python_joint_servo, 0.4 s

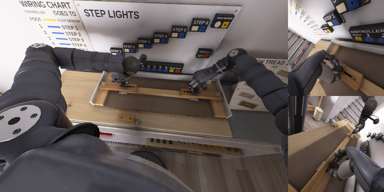R joints 76 17 -78 49 113 -88 -93, 590 -75 982, 0 1 -100, -54 84 1, 34, tips 15 22 124, 24 71 125, 6 70 125, -10 40 66, -21 39 60. L joints 77 59 -93 122 52 -110 138, 445 328 983, 0 0 -100, -24 -97 0, 24, tips 15 -26 125, 24 -63 126, 6 -66 125, -10 -41 66, -21 -39 59. Torso joints 771. Base. Head 26 56. Camera 116 31 1470, 50 25 -83, 44 -90 0
right.servo_j([1.330, 0.294, -1.368, 0.857, 1.969, -1.540, -1.628])
right.gripper.move(0.034)
right.move_thumb(0.015, 0.022, 0.124)
right.move_index(0.024, 0.071, 0.125)
right.move_middle(0.006, 0.070, 0.125)
right.move_ring(-0.010, 0.040, 0.066)
right.move_little(-0.021, 0.039, 0.060)
left.servo_j([1.349, 1.032, -1.627, 2.131, 0.916, -1.913, 2.404])
left.gripper.move(0.024)
left.move_thumb(0.015, -0.026, 0.125)
left.move_index(0.024, -0.063, 0.126)
left.move_middle(0.006, -0.066, 0.125)
left.move_ring(-0.010, -0.041, 0.066)
left.move_little(-0.021, -0.039, 0.059)
torso.move(0.771)
base.move(0.000, 0.000, 0.000)
head.move(0.455, 0.977)

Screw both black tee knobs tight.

right.servo_j([1.339, 0.270, -1.374, 0.822, 1.961, -1.576, -1.673])
right.gripper.move(0.022)
right.move_thumb(0.015, 0.027, 0.124)
right.move_index(0.024, 0.065, 0.125)
right.move_middle(0.006, 0.062, 0.125)
right.move_ring(-0.010, 0.040, 0.065)
left.servo_j([1.349, 1.033, -1.627, 2.130, 0.920, -1.913, 2.398])
left.gripper.move(0.014)
left.move_thumb(0.015, -0.029, 0.124)
left.move_index(0.024, -0.060, 0.125)
left.move_middle(0.006, -0.060, 0.125)
head.move(0.452, 0.978)
